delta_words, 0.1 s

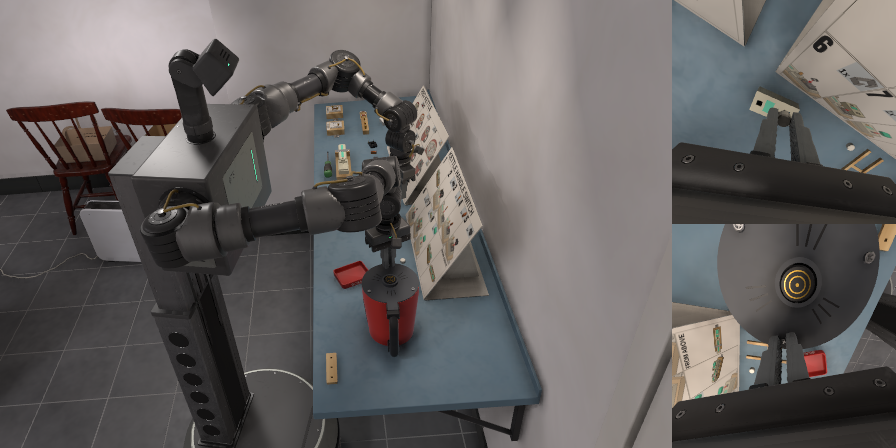R 65 1026 1160, 0 100 0, -91 0 -41, 8. L 137 1096 1585, 0 100 0, 41 0 -91, 16. Base. Camera 1219, -5 61 79, 100 7 0

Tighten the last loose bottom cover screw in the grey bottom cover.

R down 1 cw 4 close 3 L right 0 close 7 B500500500
